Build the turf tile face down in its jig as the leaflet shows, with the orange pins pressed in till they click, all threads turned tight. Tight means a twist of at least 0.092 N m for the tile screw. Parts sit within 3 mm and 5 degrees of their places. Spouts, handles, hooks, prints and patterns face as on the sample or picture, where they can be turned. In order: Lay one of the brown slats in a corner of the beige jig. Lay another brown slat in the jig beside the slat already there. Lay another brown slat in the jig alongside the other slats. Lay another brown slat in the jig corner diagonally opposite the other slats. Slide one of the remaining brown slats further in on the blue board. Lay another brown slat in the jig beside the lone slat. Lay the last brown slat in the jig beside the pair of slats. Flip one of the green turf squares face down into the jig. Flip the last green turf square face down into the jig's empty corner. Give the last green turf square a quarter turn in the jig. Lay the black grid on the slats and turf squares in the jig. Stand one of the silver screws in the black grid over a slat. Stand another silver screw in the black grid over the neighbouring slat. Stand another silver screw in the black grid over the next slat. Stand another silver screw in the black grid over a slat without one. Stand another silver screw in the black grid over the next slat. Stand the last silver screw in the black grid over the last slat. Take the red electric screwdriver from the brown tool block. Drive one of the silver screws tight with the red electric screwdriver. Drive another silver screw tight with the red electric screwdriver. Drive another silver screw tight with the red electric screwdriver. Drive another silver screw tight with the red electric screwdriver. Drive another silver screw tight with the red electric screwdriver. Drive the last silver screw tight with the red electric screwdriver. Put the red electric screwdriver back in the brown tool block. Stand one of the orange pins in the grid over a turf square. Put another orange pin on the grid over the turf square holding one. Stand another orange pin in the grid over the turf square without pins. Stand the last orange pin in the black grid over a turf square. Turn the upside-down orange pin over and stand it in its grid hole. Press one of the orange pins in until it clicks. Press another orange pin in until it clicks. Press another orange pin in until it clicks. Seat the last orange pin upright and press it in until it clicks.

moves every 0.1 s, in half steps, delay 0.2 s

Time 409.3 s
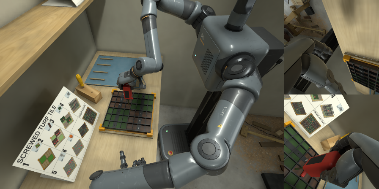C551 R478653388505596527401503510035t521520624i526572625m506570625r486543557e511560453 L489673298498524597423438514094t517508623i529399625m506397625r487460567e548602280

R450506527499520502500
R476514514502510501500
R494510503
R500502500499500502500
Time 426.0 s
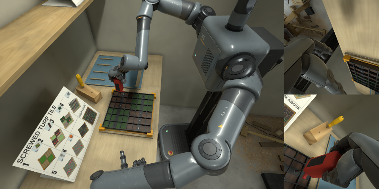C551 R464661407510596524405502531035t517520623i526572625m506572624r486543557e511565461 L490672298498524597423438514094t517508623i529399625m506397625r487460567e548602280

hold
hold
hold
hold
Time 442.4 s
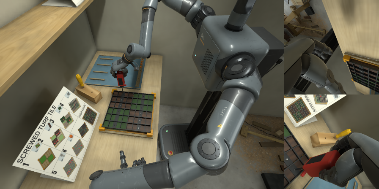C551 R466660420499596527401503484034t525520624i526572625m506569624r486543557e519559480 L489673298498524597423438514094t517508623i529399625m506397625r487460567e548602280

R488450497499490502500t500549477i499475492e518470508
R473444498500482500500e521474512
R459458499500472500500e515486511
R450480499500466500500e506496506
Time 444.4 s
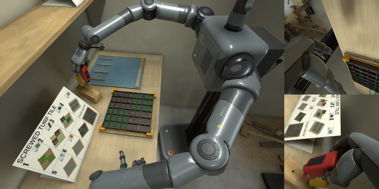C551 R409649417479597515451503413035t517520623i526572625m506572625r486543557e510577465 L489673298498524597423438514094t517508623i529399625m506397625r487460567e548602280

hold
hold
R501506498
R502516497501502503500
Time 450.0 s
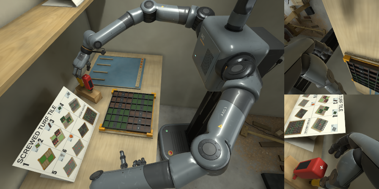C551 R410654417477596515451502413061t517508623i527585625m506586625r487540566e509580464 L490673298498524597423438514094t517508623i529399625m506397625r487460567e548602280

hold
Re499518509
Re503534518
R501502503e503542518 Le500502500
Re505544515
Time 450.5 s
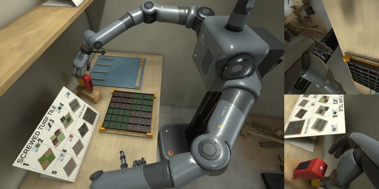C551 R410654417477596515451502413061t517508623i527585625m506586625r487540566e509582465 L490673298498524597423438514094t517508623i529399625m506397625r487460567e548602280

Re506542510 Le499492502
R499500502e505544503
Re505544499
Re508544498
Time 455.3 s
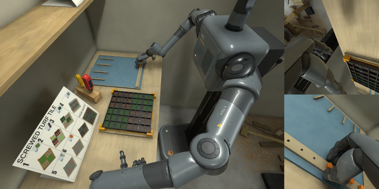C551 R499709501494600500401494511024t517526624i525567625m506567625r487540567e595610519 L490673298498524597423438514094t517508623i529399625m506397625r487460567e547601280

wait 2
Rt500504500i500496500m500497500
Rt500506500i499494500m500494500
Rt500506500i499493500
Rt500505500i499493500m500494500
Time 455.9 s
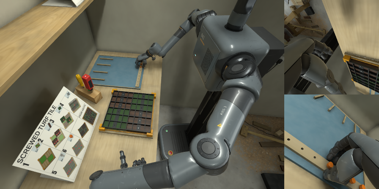C551 R499710501494600500401494511023t517527624i525566625m506567625r487540567e595611519 L490673298498524597423438514094t517508623i529399625m506397625r487460567e547601280

Rt500505500i499493500m500494500
Rt500505500i499493500m500494500
Rt500500499i500497499m500494500
Rt500503499i500496498m500498499
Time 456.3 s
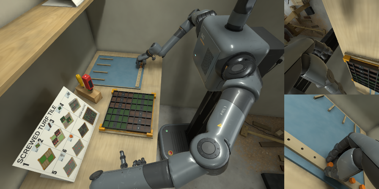C551 R499710501494600500401494511009t517533624i525558626m506559625r487540567e595611519 L490672298498524597423438514094t517508623i529399625m506397625r487460567e547601280

Rt501509497i499494497m500497497r500500499
Rt502516496i499492498m500495497r500500497
Rt502514496m500496498
Rm500495498r500500497
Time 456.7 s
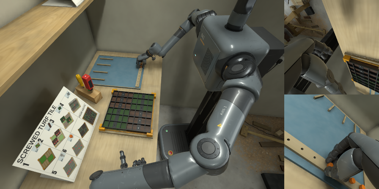C551 R499710501494600500401494511006t517533624i524556625m506556625r487540567e595611519 L490673298498524597423438514094t517508623i529399625m506397625r487460567e547601280

Rt501512496r500500497
Ri499491496r500500497
hold
Ri499492497r500500497
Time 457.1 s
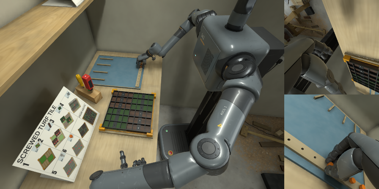C551 R499710501494600500401494511005t517535624i524556626m506556625r487540563e595611519 L490673298498524597423438514094t517508623i529399625m506397625r487460567e547601280

R500492500
R501482498
R499464495r500501498
R495450485
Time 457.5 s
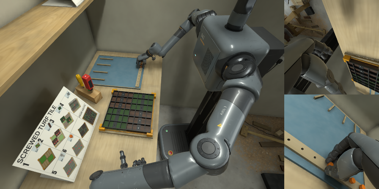C551 R499709501494600500401494511005t516535624i524556625m506556625r487540559e595610519 L490673298498524597423438514094t517508623i529399625m506397625r487460567e547601280

R488446454
R481454422r500501499
R475468403
R474484397499500497500t502513496i499491497m500494497r500501499e460538493
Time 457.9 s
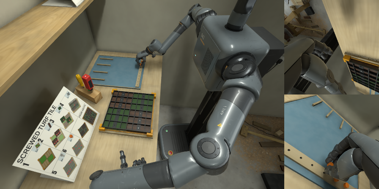C551 R497700496494600500401494511005t516535624i524556625m506556625r487541558e593603521 L490672298498524597423438514094t517508623i529399625m506397625r487460567e547601280

R472494396t502515495r500501499e457556487
R471498398t502516494i499490496m500493496e457570478
R474500397m500493497e458576469
R475500395e454576460
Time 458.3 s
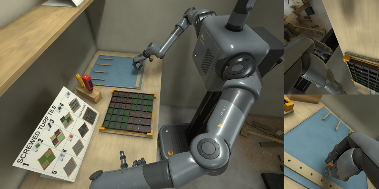C551 R492695475495600500401495511004t516535624i524556625m506556624r486542556e585611520 L490673298498524597423438514094t517508623i529399625m506397625r487460567e547601280

R473500394t502514496i499491497m500494498e449574452
R472500396t502513496i499492497m500495497e445570447
R472500396t502511497m500495498
R472500396498500499500t502512496
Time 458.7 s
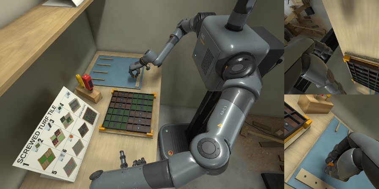C551 R486695452495600500401495511004t516535623i524556625m506556625r486543556e575627511 L490672298498524597423438514094t517508623i529399625m506397625r487460567e547601280

R472498396
R474498397t502513496
R474500397500500500500t502514496e440532424
R472500396m500495497e439524421
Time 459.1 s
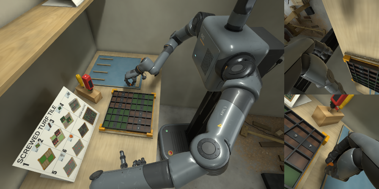C551 R479695429496600500401496511004t517535623i524556625m506556625r486543556e563640497 L490672298498524597423438514094t517508623i529399625m506397625r487460567e547601280

R472500396500500500500t502515495i499491497m500494497e445520415
R474500397t502516494i499490496m500493496e450514411
R474498397m500493497e453508410
R472498396498500499500e455502409
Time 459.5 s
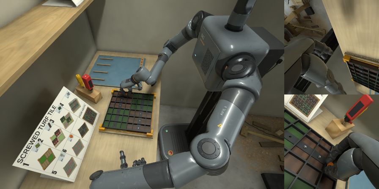C551 R473695406496600500401496511004t517535624i524556625m506556624r486543556e550646480 L490673298498524597423438514094t517508623i529399625m506397625r487460567e547601280

R474500397e459494407
R474498397e463488405
R474498397e466480402
R473500399500500500500
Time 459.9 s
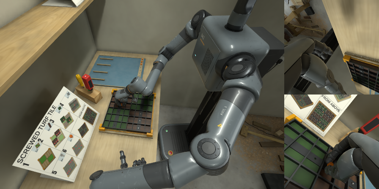C551 R467695384496600500401496511004t517535623i524556625m506556624r486543556e540647459 L490672298498524597423438514094t517508623i529399625m506397625r487460567e547601280

R479508409
R485518422
R490522446e489474443
R494520466e486476469
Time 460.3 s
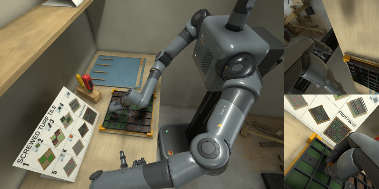C551 R462695364497600501401497510004t517535623i524556625m506556624r486543556e534641437 L490673298498524597423438514094t517508623i529399625m506397625r487460567e547601280

R496512486
Rt502514496i499491497m500495497
Rt502511497i499493498m500496498
hold
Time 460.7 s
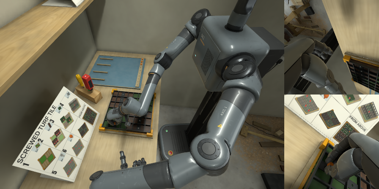C551 R460700353496600501401496510004t517535623i524556625m506556624r486543556e532637428 L490673298498524597423438514094t517508623i529399625m506397625r487460567e547601280

hold
R497504501i499492497
R496508502e492492502
R495510501e489488503
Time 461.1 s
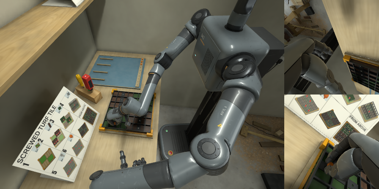C551 R460700353496600501401496510005t517535624i524556626m506556624r486543556e532637428 L490672298498524597423438514094t517508623i529399625m506397625r487460567e547601280

R494510503e490490501
R496510502498500499500e493494500
R499508502e495494501
R499506502t502513496e496494500
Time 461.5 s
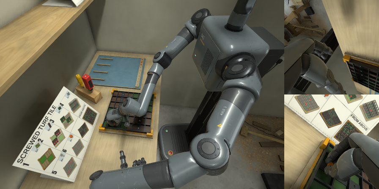C551 R459702354496600501401496510005t517535624i524556625m506556624r486543556e530635428 L490673298498524597423438514094t517508623i529399625m506397625r487460567e547601280

R500506500e494494499
Rm500495498
Rt502514496i499491497
Rt502516495m500494498
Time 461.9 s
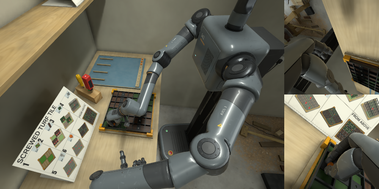C551 R459703354496600500401496510004t517535624i524556625m506556624r486543556e529634428 L490672298498524597423438514094t517508623i529399625m506397625r487460567e547601280

Rt502517494i499490496m500494497
Rt502519493i499488495m500492496
R502504501t503525490i499485494m500489495
R502506501t503526489i499485494m500489495e496494500
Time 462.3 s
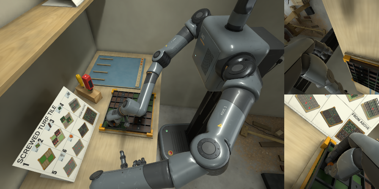C551 R459703354496600500401496510004t517535624i524556625m506556625r486543556e529634428 L490672298498524597423438514094t517508623i529399625m506397625r487460567e547601280

R502508501e490490501
R500510500e494494499
R500510500
R502508501
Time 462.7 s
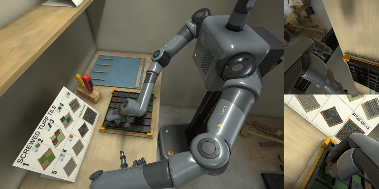C551 R459704354496600500401496510003t516536623i524556625m506556624r486543556e528632429 L490672298498524597423438514094t517508623i529399625m506397625r487460567e547601280

hold
hold
R500506500
R499504502
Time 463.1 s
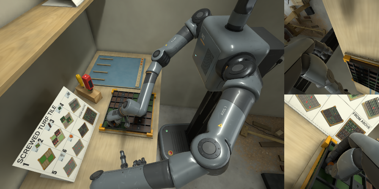C551 R459704354496600500401496510003t516537623i524556625m506556625r486543556e528632429 L490672298498524597423438514094t517508623i529399625m506397625r487460567e547601280

hold
hold
Rt502513496i499492497m500494497
Rt501500500i500499500m500499500
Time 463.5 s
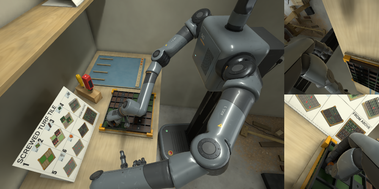C551 R459704354496600500401496510003t516537623i524556625m506556625r486543556e528632429 L490672298498524597423438514094t517508623i529399625m506397625r487460567e547601280

R502502501t500499500i500501500m500501500
Rt500499500i500502500m500502500
R500504500t500499500i500502500m500502500
Rt500498500i500503500m500503500
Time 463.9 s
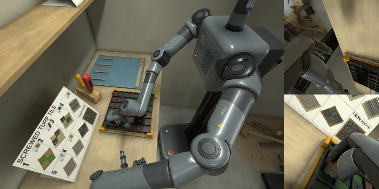C551 R459704354496600500401496510006t516534624i524557626m506557625r486543556e528632429 L490672298498524597423438514094t517508623i529399625m506397625r487460567e547601280

Rt500492499i501511499m500509499r500499504
Rt500490500i501513499m500509500r500499505
Rt500494500i501513499m500506500r500500506
Rt500498500i500503500r500499506
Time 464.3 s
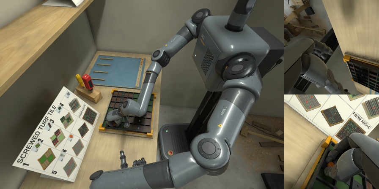C551 R459704354497600500401497510012t516532623i525559625m506561625r486543557e528632429 L490672298498524597423438514094t517508623i529399625m506397625r487460567e547601280

R502496501i500498500r500499505
R502492501t501501500
R500484500r500499502
R500472500
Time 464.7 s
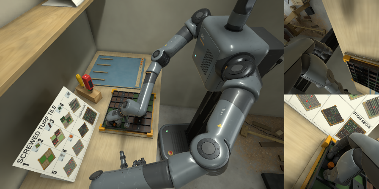C551 R459705354497600500401497510026t516526623i526569624m506567625r487541564e528632429 L490673298498524597423438514094t517508623i529399625m506397625r487460567e547601280

R504466514
R509464540
R518472568e488508588
R525486593e496512606
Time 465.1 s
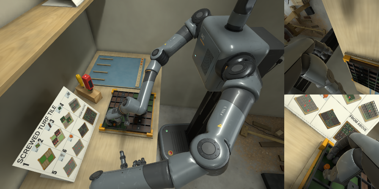C551 R460699355497600500401497510024t517526623i525567624m506567625r487540566e526632432 L490673298498524597423438514094t517508623i529399625m506397625r487460567e547601280

R529498607e511514613
R529500609e519510610
R530502608502500501500e526502607
R531502606e531498603
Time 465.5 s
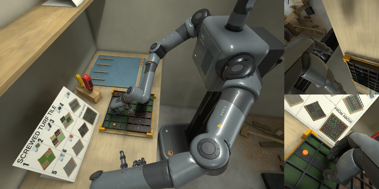C551 R464696373496600500401496510024t517526623i525567624m506567625r487540566e526635454 L490672298498524597423438514094t517508623i529399625m506397625r487460567e547601280

R531502606e534490601
R529500607e539484596
R528500608e545476593
R529500607e547470590
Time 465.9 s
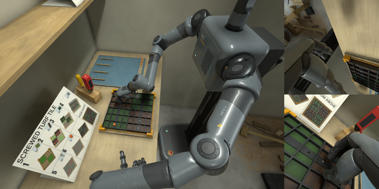C551 R471696396496600500401496510024t517526623i525567624m506567625r487540566e532634477 L490673298498524597423438514094t517508623i529399625m506397625r487460567e547601280

R529500607e552464586
R530500605500500500500e555458580
R530500605e556450574
R529500607e558444568
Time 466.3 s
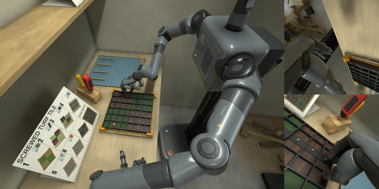C551 R477696419496600500401496510024t517526623i525567624m506567625r487540566e543628497 L490673298498524597423438514094t517508623i529399625m506397625r487460567e547601280

R529500607e558440559
R529500607502500501500e557432554
R530500605e555428545
R530500605e552426537
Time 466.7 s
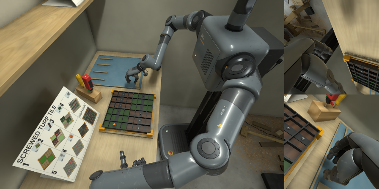C551 R483696439496600500401496510024t517526623i525567624m506567625r487540566e556616512 L490672298498524597423438514094t517508623i529399625m506397625r487460567e547601280

R529500607e550426529
R529500607e544426521
R529500607499500502500e540428514
R529500607e534432508
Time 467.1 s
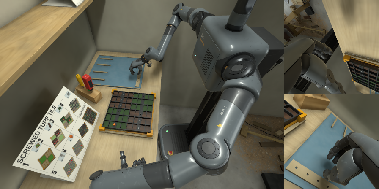C551 R490696465496600500401496511024t517526623i525567624m506567625r487540566e567600520 L490673298498524597423438514094t517508623i529399625m506397625r487460567e547601280

R529502607
R529504607
R527514601
R526526596
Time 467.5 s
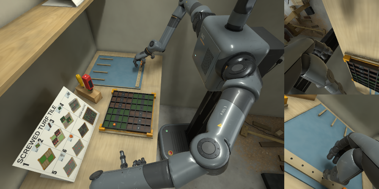C551 R497696489495600500401495511024t517526623i525567624m506567625r487540566e575585522 L490672298498524597423438514094t517508623i529399625m506397625r487460567e547601280

R520536574
R512540539
R506530513
R501512503502500501500
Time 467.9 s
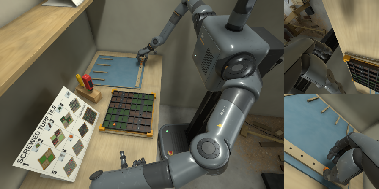C551 R502701509496600500401496511024t517526623i525567624m506567625r487540566e579584522 L490672298498524597423438514094t517508623i529399625m506397625r487460567e547601280

hold
hold
hold
R495506501
